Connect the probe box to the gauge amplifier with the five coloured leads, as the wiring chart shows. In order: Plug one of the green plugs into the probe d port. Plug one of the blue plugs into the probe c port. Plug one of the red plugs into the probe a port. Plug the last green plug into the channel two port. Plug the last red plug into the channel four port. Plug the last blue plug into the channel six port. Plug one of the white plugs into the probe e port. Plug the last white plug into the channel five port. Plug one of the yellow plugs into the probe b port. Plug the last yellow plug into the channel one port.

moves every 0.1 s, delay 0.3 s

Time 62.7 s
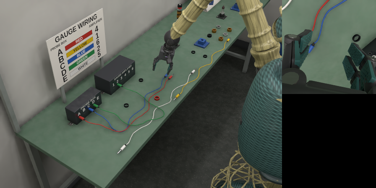C540 R538778635481597513406478525074e606621598

R523506508497515499500
R513503504498509499500
hold
R500499500
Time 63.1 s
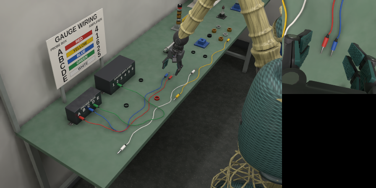C540 R551782640485598511418481554074e609620600

hold
hold
hold
R493509500497500495460
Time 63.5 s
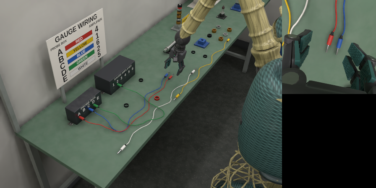C540 R552782640485598511419482556074e610620601

R487519500493500491460
R485526501492499490460
R488527502493499492460
R494523500496500495500
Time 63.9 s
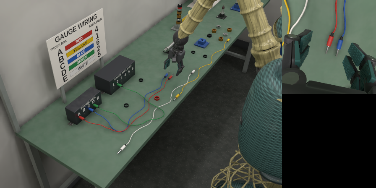C540 R549786640492599506418490557063e604624604

R498519499
R500515499
R500512499
R500507500
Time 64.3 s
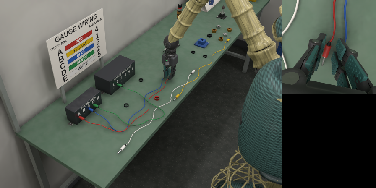C540 R546796641501600500418501557023e595633611

hold
hold
hold
hold
